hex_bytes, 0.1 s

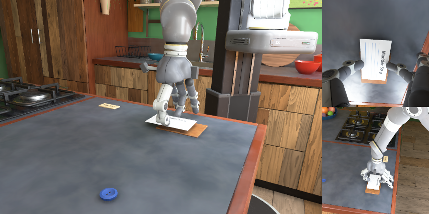R 38 228 630, -1 100 -2, 46 2 89, 56, tips 0 -42 163, 30 114 166, 0 38 162, -30 114 166. Camera 248, 1 29 96, 100 -3 0

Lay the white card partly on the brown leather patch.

802803817800800800BAB800800800800800800800800800800800800
